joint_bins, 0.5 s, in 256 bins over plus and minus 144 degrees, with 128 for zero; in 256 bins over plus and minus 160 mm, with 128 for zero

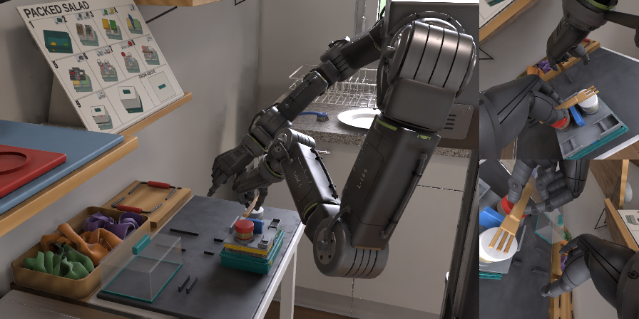R joints 50 58 -91 113 11 -30 30, 469 -161 144, 38 -10 -92, 52 84 13, 48, tips 13 -2 104, 12 80 106, 5 37 63, -9 33 55, -18 33 50. L joints 13 6 -60 109 -12 -80 61, 380 -89 147, 0 -18 -98, -100 9 -2, 2, tips 13 -29 104, 13 -48 106, 5 -38 53, -8 -36 47, -18 -35 43. Torso joints 936. Base. Camera 160 960 684, 22 -90 -37, -97 -23 1

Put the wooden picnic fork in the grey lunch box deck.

140 110 119 113 146 131 115 150 128 128 128 128 128 128 128 128 128 128 128 128 128 128 128 122 129 127 125 121 135 130 1 128 128 128 128 128 128 128 128 128 128 128 128 128 128 128 128 128 128 128
